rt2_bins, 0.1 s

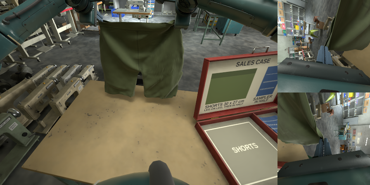R 718 -71 524, 86 -2 -50, 50 0 86, 4. L 723 274 521, 86 -2 -51, -51 2 -86, 2. Base. Head 8 42. Camera 112 12 650, 74 10 -67, 14 -99 0

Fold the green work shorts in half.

0 135 129 128 129 126 129 255 135 129 128 128 126 128 254 128 128 128 128 128
